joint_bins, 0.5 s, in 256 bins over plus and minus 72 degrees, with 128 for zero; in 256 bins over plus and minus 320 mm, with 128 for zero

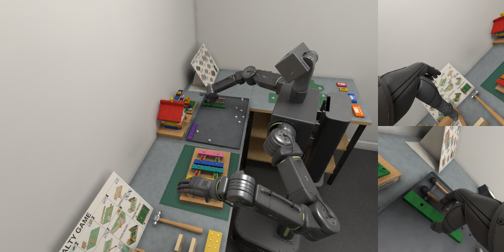R joints 84 34 -122 53 69 -69 113, 616 -416 817, 0 0 -100, 17 -99 0, 35, tips 13 16 105, 20 63 105, 5 63 105, -8 34 56, -18 33 50. L joints 105 128 -68 112 109 -69 -15, 280 552 1180, 35 0 -94, -94 0 -35, 81, tips 13 10 103, 18 -89 104, 3 -90 105, -11 -90 102, -24 -88 86. Torso joints 719. Base. Camera 65 919 1845, 38 -65 -66, -89 -45 -7

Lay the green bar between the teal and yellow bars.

126 127 128 128 127 129 130 110 128 128 128 128 128 128 128 128 128 128 128 128 128 128 128 128 128 128 128 128 128 128 255 128 128 128 128 128 128 128 128 128 128 128 128 128 128 128 128 128 128 128
